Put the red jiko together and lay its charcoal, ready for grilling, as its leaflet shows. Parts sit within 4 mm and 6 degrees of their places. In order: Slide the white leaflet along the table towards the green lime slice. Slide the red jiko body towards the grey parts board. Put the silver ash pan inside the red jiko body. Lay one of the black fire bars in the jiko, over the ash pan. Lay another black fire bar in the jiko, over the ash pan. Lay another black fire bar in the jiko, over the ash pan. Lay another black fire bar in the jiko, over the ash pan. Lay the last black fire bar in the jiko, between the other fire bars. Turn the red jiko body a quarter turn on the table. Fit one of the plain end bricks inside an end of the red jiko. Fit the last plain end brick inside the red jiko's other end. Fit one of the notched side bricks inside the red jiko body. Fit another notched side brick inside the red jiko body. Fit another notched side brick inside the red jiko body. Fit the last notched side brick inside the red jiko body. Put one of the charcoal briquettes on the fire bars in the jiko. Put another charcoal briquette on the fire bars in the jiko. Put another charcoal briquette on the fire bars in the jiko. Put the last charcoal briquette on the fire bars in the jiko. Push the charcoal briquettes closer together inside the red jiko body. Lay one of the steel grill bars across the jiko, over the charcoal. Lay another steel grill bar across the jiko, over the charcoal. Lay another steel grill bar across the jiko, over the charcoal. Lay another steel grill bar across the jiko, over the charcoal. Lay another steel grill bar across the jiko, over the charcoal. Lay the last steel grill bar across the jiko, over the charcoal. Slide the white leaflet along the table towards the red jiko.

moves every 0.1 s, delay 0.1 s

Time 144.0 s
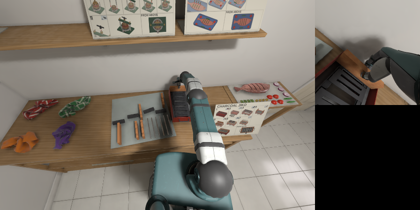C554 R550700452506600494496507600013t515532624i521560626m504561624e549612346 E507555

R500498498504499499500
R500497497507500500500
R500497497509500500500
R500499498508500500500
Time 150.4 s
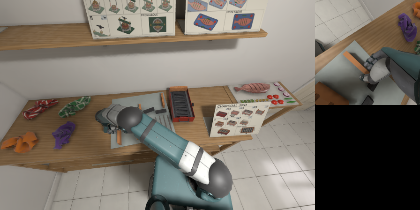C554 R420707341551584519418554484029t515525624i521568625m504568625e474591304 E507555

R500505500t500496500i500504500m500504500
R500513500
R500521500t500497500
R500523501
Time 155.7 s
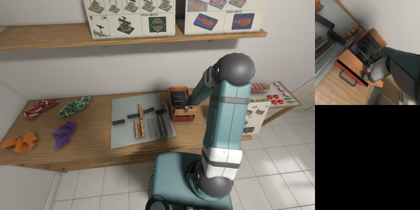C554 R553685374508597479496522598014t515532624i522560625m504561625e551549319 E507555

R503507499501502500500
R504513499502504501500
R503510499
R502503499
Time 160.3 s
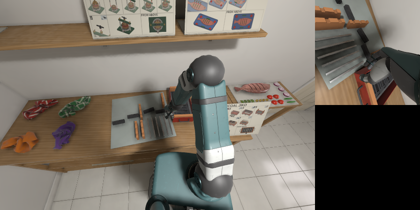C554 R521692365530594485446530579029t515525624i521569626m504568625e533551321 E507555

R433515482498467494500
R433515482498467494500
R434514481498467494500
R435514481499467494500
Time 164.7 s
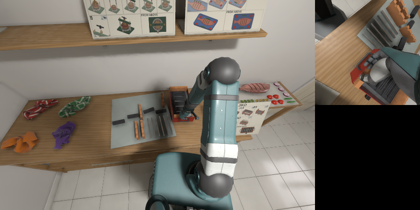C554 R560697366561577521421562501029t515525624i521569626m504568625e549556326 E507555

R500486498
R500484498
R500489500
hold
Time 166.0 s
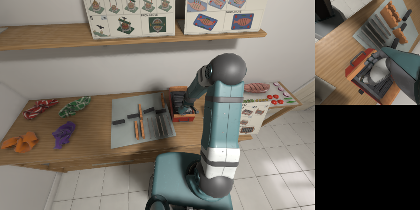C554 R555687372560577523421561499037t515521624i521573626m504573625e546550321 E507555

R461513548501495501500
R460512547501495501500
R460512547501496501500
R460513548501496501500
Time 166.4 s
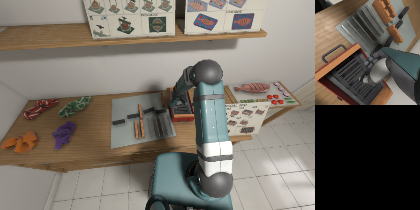C554 R539692391557577528421561494037t515521624i521573626m504573625e538560329 E507555

R460514549502497501500
R461513548502497501500
R461513548
R461513547501498501500
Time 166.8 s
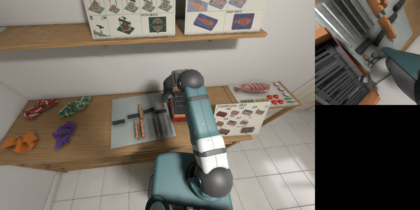C554 R524697411555578530420560491037t515521624i521573626m504573625e530576337 E507555

R464514544
R475520529502499501500
R488525514
R497518505
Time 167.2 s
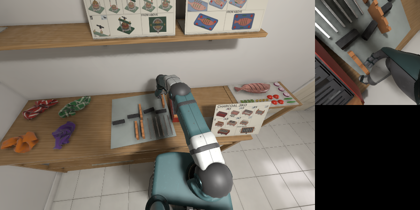C554 R511704425554578531420559490037t515521624i521573626m504573625e524598342 E507555

R500507502
R500501500
hold
R500501500
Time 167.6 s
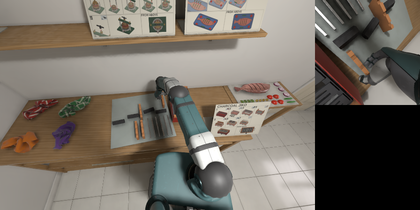C554 R511707426554578532420559491037t515521624i521573626m504573625e524603342 E507555

R500509500
R500518500
R499523500
R499523500
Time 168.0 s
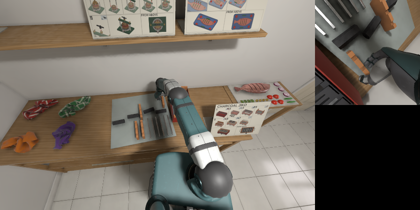C554 R511712426554578532420559491037t515521624i521573626m504573625e524606343 E507555

R499519499
R500514499
R500507500
hold
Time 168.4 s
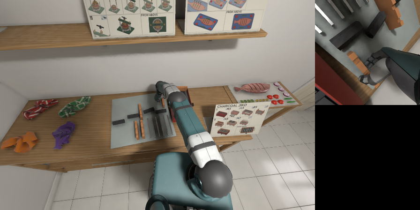C554 R510719426554578532420559491037t515521624i521573626m504573625e524614342 E507555

R500500500
hold
R500500500t500505500i500494500m500496500
hold
Ri500494499m500496500
Rt500503500i500494499m500496500
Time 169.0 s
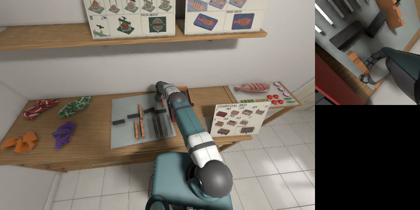C554 R510720426554578533420559491030t515524624i521569626m504570625e524614342 E507555

Rt500503500i500495500m500496500
Rt500503500i500501500m500496500
Rt500499500m500496500
Rm500496500
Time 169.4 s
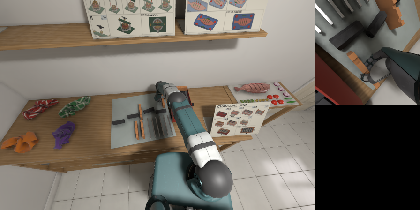C554 R510720426554578533420559491025t515526624i521566626m504566625e524614342 E507555

Rm500496500
Rt501504500i500499500m501500500
Rt501508498i500496499m500499499
Rt501509498
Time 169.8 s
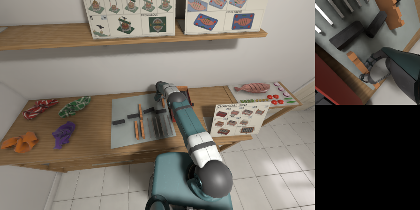C554 R510720426554578533420559491025t515525624i521567625m504563625e524614342 E507555

Rt501508498i500496499m500497499
Rt501508498i499495499m500495498
Rt501509498
Ri500494499
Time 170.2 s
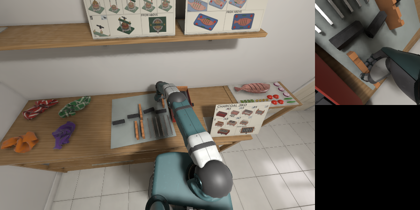C554 R510719426554578533420559491021t515528624i521565625m504564625e524614342 E507555

R502501501t501509498
hold
Rt501510498m501495499
Rt501512497i499493498
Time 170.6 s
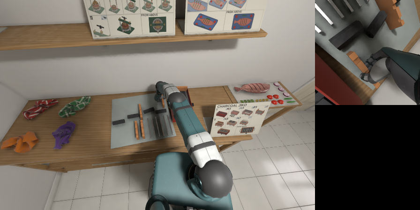C554 R510720426554578532420559491021t515528624i521565625m504563625e524615343 E507555

Rt501514496m501494498
R502493500i499492498m500494498
R502478500
R501459501i500491497m500494498
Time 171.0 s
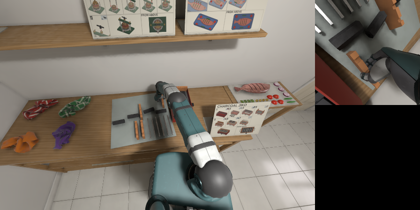C554 R510719426554578532420559491016t516532623i521564625m504562625e524614342 E507555

R500443500t500509498i500491497
R509438499500498499500
R525442499500495498500
R543455500500496498500t500510497m500494498
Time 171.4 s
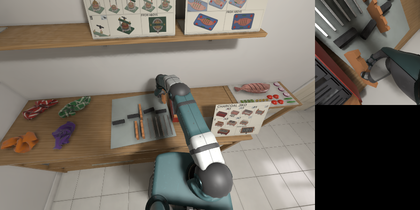C554 R512699426554577534420559490014t516533623i521563624m504561625e525595341 E507555

R558471502500500498500
R566483504499504498500
R569488505499506499500
R569489506500506499500
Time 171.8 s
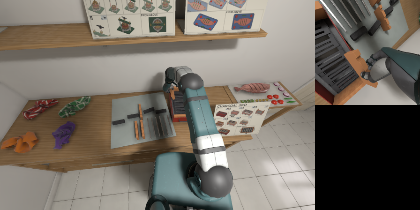C554 R532686427555576534422562489014t516533623i521563624m504561625e535582340 E507555

R567489505500506499500
R555497504500505499500
R536513502500504499500
R517519501
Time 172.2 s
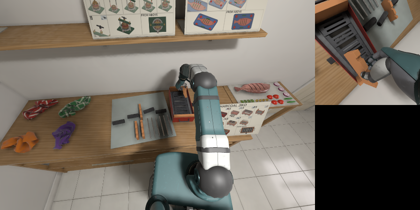C554 R558682429559575529422563496014t516533623i521563624m504561625e547582341 E507555

R506511500
hold
Rt499511497i500491498
hold
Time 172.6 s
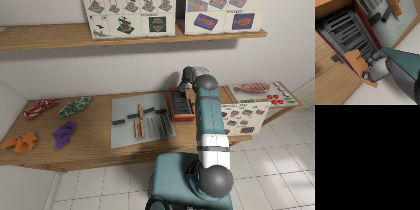C554 R563687429560575528423563497014t516533623i521563624m504561625e549586341 E507555

hold
hold
R499499500
hold
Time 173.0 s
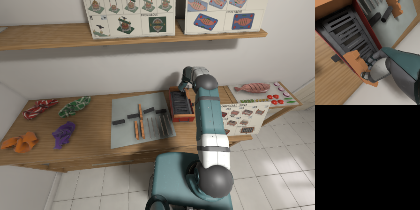C554 R563687429560575529423563497014t515533624i521562625m504561625e549586341 E507555

hold
hold
R500512498502497499500
R500524498504495499500
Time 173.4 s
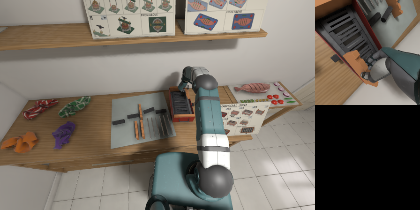C554 R563687429560575529422563497014t515532624i521562625m504561625e549586342 E507555

R500530498503495499500
R500526499502498499500
R503519501
R506513502
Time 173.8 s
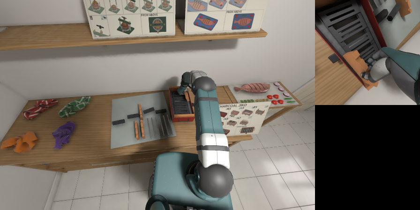C554 R563698429559573534424564495014t515532624i521562625m504561625e549590343 E507555

R506511502
R504511501
R501508500
hold
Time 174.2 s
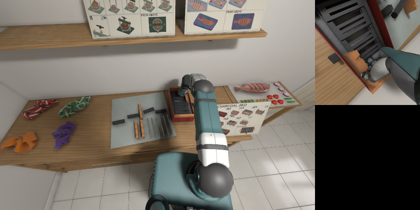C554 R565704430559573534424565495014t515532624i521562625m504561625e550596344 E507555

hold
hold
R504500501t500506499i500496499m500497499
R507499501t500501500i500501500m500500501
